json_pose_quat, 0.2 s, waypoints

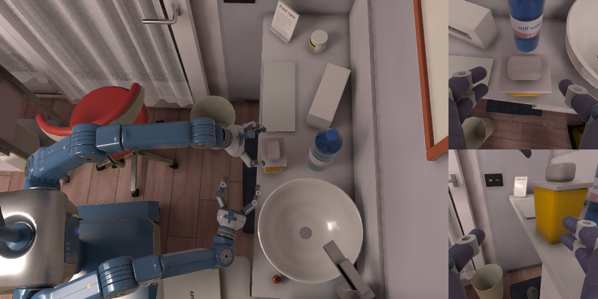R 737 133 79, 35 94 -3, 94 -35 3, 95, tips 0 -57 145, 12 55 147, -12 55 147. L 807 227 195, 69 2 -73, -4 -100 -7, 88, tips 0 53 145, 12 -52 147, -12 -52 147. Camera 746 -169 1416, -4 31 -95, 100 -6 -6
{"right": {"position": [0.737, 0.133, 0.079], "rotation": [0.389, -0.585, -0.418, -0.576], "gripper": 0.095, "thumb": [0.000, -0.057, 0.145], "index": [0.012, 0.055, 0.147], "middle": [-0.012, 0.055, 0.147]}, "left": {"position": [0.807, 0.227, 0.195], "rotation": [0.025, -0.929, 0.033, -0.369], "gripper": 0.088, "thumb": [0.000, 0.053, 0.145], "index": [0.012, -0.052, 0.147], "middle": [-0.012, -0.052, 0.147]}}

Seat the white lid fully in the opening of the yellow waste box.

{"right": {"position": [0.731, 0.127, 0.079], "rotation": [0.393, -0.582, -0.423, -0.573], "index": [0.012, 0.056, 0.147], "middle": [-0.012, 0.056, 0.147]}, "left": {"position": [0.781, 0.227, 0.211], "rotation": [0.025, -0.929, 0.033, -0.368], "middle": [-0.012, -0.053, 0.147]}}
